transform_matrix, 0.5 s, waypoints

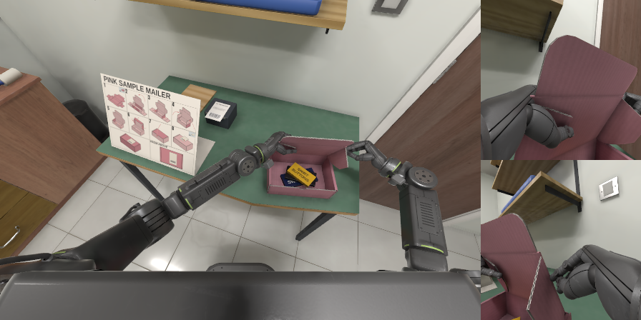R 493 -347 935, 28 83 -48, 88 -1 48, 0, tips 12 45 99, 21 43 106, 4 33 100, -11 38 102, -23 40 92. L 513 -186 939, 4 -88 -47, -85 21 -48, 4, tips 14 -24 104, 17 -42 105, 3 -40 103, -11 -39 102, -24 -40 92. Base. Head 0 56. Camera 123 -2 1439, 56 0 -83, 0 -100 0
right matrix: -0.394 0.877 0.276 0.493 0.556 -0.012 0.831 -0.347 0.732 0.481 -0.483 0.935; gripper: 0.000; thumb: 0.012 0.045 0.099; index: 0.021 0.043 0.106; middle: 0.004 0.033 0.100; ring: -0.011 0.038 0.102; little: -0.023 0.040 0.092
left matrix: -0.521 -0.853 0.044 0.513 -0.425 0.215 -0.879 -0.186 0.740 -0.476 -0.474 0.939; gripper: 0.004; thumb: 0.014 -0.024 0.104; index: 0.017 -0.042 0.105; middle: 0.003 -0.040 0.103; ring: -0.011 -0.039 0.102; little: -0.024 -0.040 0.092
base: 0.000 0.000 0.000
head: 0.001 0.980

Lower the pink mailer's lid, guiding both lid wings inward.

right matrix: -0.562 0.735 0.379 0.469 0.574 0.017 0.819 -0.339 0.595 0.678 -0.432 0.913; thumb: 0.008 0.039 0.100; index: 0.020 0.042 0.105; middle: 0.003 0.040 0.104
left matrix: -0.686 -0.710 0.161 0.489 -0.411 0.195 -0.891 -0.182 0.601 -0.677 -0.425 0.912; gripper: 0.000; thumb: 0.017 -0.058 0.088; index: 0.016 -0.022 0.095; middle: 0.004 -0.035 0.101; ring: -0.010 -0.034 0.100
